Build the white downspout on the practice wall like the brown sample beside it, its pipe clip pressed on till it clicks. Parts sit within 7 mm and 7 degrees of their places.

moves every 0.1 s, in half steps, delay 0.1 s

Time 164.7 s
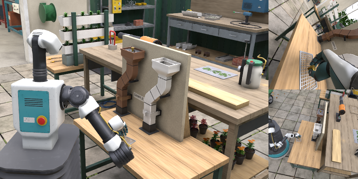C521 R484741662534592522474487596014t515532624i521559625m504562625r487556622l472557609e487699550

hold
R499474517504498495500
R501450535511496489500
R500428552517494485500
R502418557518494482500
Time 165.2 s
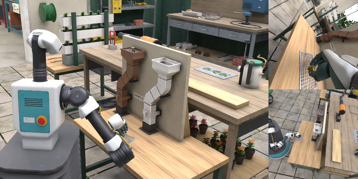C521 R484737665536590525472485595014t515532624i521559625m504562625r487556622l472557609e488700552

R503408562521494481500
R504402562521494481500
R505398561521496481500
R506396559523496481500
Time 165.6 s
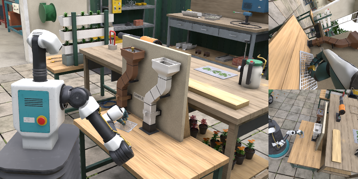C521 R486720677545581538466476591014t515532624i521559625m504562625r487556622l472557609e487704561

R505394556523496481500t500514495m501494497
R504394554523494481500
R503390549523496481500
R505392545522496483500
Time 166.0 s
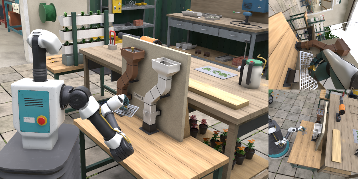C521 R487700689553568551460468585014t515532624i521559625m504562625r487556622l472557609e487706573

R505390541522496483500
R505388539520498482500
R505384535521498485500
R506384533521498487500
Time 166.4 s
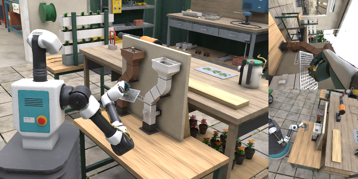C521 R489681697557556560454461580014t515532624i521559625m504562625r487556622l472557609e487706587

R510384528519500486500
R513384527519502486500
R518384525518504488500
R523384523517504490500
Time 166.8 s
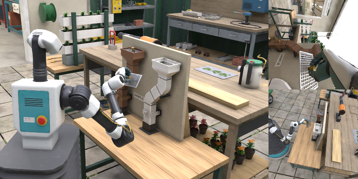C521 R492656704562540567450455574014t515532624i521559625m504562625r487556622l472557609e487703602

R528384520514506493500
R535386521511508494500
R544388518507510499500
R553394518504512502500
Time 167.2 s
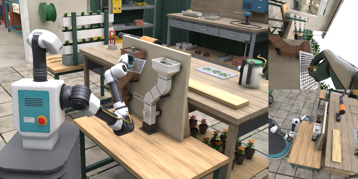C521 R498634709567531568450451571014t515532624i521559625m504562625r487556622l472557609e487695617

R570404514496514509500
R582416512488516514500
R588430506481518520500
R587446499477518525500
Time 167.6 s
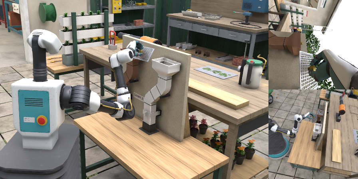C521 R509618712570534562458450576014t515532624i521559625m504562625r487556622l472557609e488680632

R582462491473514528500
R575476481473512528500
R567486474473508530500
R561494469472506532500
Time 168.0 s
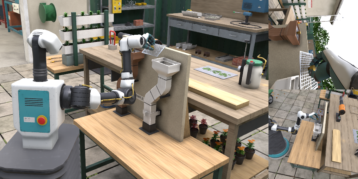C521 R526610712569555548474458587014t515532624i521559625m504562625r487556622l472557609e489661641

R556500465474504532500
R553508461475504533500
R550518462475502533500t502514496
R547524465477500534500
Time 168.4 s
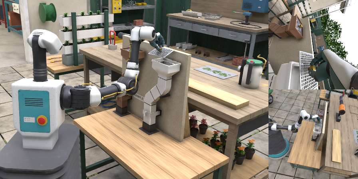C521 R540611705554578531486472595014t515532624i521559625m504562625r487556622l472557609e492647641

R536528476481500531500
R527526483487500527500
R512518492492498520500
R505510493495498513500
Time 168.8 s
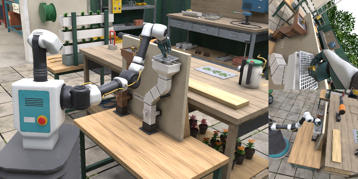C521 R547617700535592519491483598014t516532624i521559625m504562625r487556622l472557609e494637639

R500504496
hold
R499496497
R499496497500502500500
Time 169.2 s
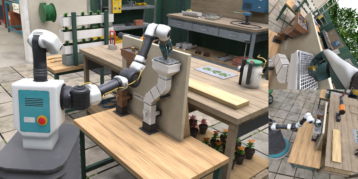C521 R548620699530594517491485598014t516532624i521559625m504562625r487556622l472557609e494635639

hold
R496496498500500500500
hold
hold
hold
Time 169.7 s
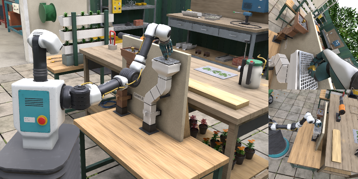C521 R549620699530594517491485598014t516532624i521559625m504562625r487556622l472557609e494635639

hold
R495496496
R496496494
R497496492
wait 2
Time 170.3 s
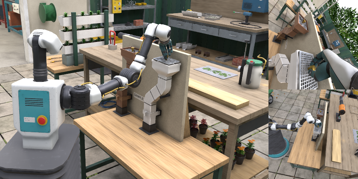C521 R548620699530594517491485598014t516532624i521559625m504562625r487556622l472557609e494635639

hold
R499498497498500504500
R499502497495500507500
R498508499495500507500
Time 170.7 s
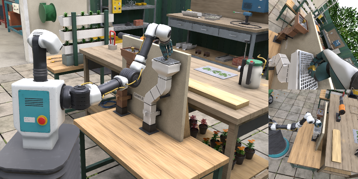C521 R549620699528595516491486599014t516532624i521559625m504562625r487556622l472557609e494635638

R496510498
R496512498
R497512497
R497512497
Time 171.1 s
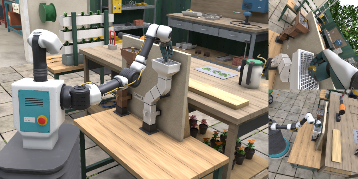C521 R549623699526595514492487599014t516532624i521559625m504562625r487556622l472557609e495635638

R497510497
R497506497
R497502497
Rt500514495m500495498
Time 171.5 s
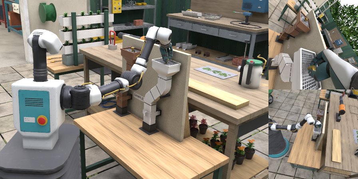C521 R549625699526595514492487599014t516532624i521559625m504562625r487556622l472557609e496638637

R496498498
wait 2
Rt500507498i500495498m500497499
R497496497t500500501i500499500m501500500
R500496496t500498500i500502500m500502500r500502500l500502500
R502496496t500496500i500505500m500505500r500505500l500505500
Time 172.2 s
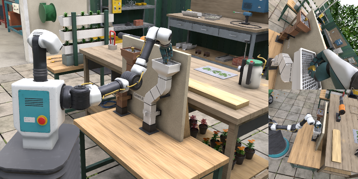C521 R549625699526595515492487599016t515530624i521560625m504563625r487556622l472557609e496638637

R504498500t500492500i500513500m500510500r500511500l499514500
R509498504t500492500m500508500r500511500l500514500
R510496506t500495500i500507500m500504500r500511500l500511500
R510494506l501505500
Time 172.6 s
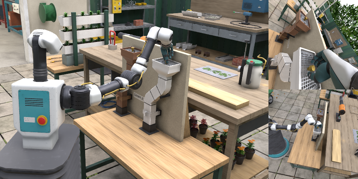C521 R551626699526596514492487599034t515523624i521571625m504572625r487567621l472571609e496637637

R503496508
R498496506
R493496506
R493496506
